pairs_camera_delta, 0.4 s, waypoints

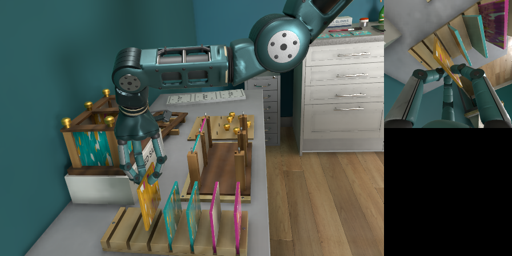R -105 109 691, 12 97 20, 31 15 -94, 2, tips 0 -7 149, 13 7 152, -6 3 151. Base. Camera 525, -11 -91 -40

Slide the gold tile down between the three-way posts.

position x=-4 y=-68 z=-23 rotation rx=-1.6 ry=+7.8 rz=+5.9 grip=+11 thumb thumb_x=+0 thumb_y=+15 thumb_z=-9 index index_x=-26 index_y=-16 index_z=-19 middle middle_x=+24 middle_y=-14 middle_z=-20
